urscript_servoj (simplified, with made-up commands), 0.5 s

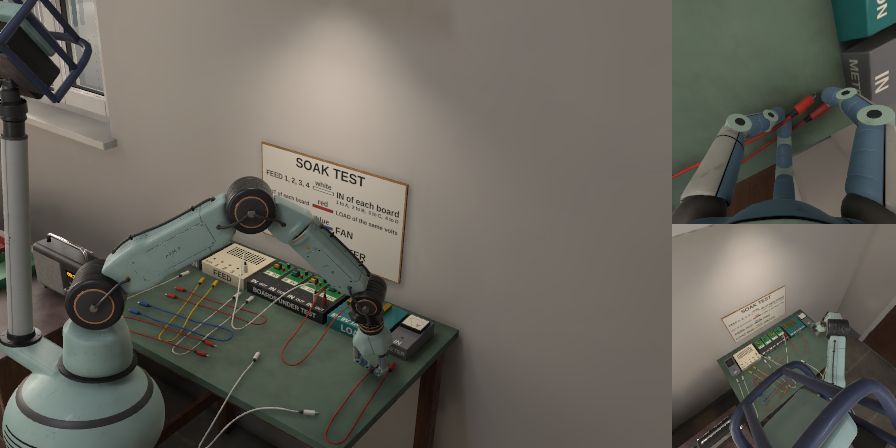R joints 46 48 83 29 37 -13, 437 -418 21, 24 2 -97, 57 -81 12, 31, tips 0 -7 146, 47 27 147, -7 5 146. Torso joints 262. Base. Camera -795 -1133 1131, 74 51 -45, 58 -81 3
servoj([0.8047, 0.8420, 1.4530, 0.5017, 0.6494, -0.2336])
rq_move(200)
set_thumb([0.000, -0.007, 0.146])
set_index([0.047, 0.027, 0.147])
set_middle([-0.007, 0.005, 0.146])
set_torso([0.262])
set_base([0.000, 0.000, 0.0000])

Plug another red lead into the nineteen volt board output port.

servoj([0.9163, 0.8277, 1.6439, 1.2638, 0.6364, -1.0346])
rq_move(203)
set_middle([-0.006, 0.003, 0.146])
